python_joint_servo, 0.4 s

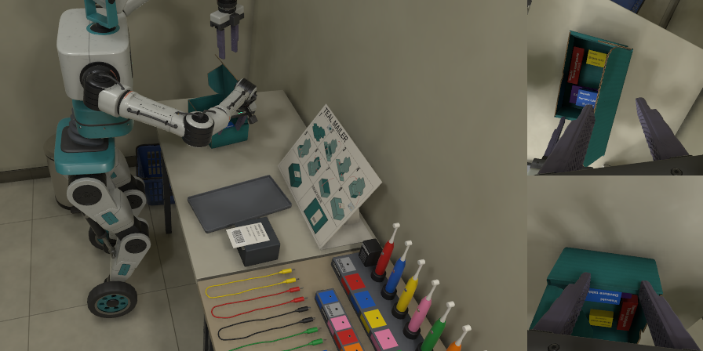R joints 80 34 -87 88 102 -71 -53, 479 -61 886, -10 41 -90, -97 -23 0, 66. L joints 117 21 -94 79 109 -100 5, 498 102 1119, 8 4 -100, 80 60 8, 56. Torso joints 358. Base. Camera 138 -1569 1997, 24 72 -65, 97 -24 9
right.servo_j([1.402, 0.593, -1.526, 1.535, 1.785, -1.241, -0.930])
right.gripper.move(0.066)
left.servo_j([2.035, 0.374, -1.635, 1.387, 1.895, -1.744, 0.090])
left.gripper.move(0.056)
torso.move(0.358)
base.move(0.000, 0.000, 0.000)

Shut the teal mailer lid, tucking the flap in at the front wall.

right.servo_j([1.390, 0.586, -1.546, 1.535, 1.754, -1.224, -0.919])
left.servo_j([2.007, 0.348, -1.633, 1.248, 1.938, -1.785, 0.082])
torso.move(0.357)
